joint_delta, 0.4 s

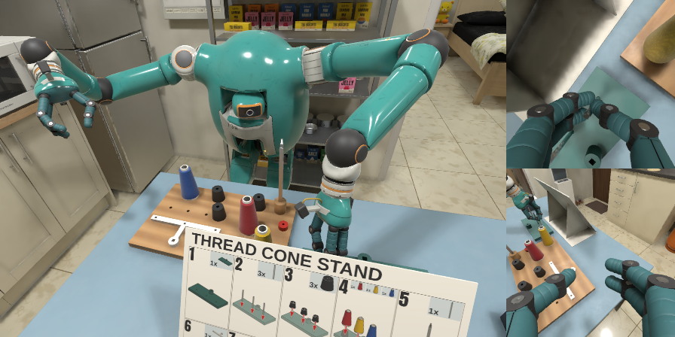R joints 56 70 3 100 103 -77 69, 556 -264 1127, 48 69 -53, 82 -57 0, 34, tips 0 -26 146, 12 25 147, -12 25 147. L joints 121 78 -113 94 -81 51 -106, 595 325 915, 31 -5 -95, -77 -59 -23, 0, tips 0 8 146, 12 -3 145, -12 -9 146. Torso joints 434. Base. Camera 962 313 1409, -75 -27 -60, -30 95 -4

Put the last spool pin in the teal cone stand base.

Rt500500500i500500500m500500500 L494497499499496494502501t500493497i500501499m500509496
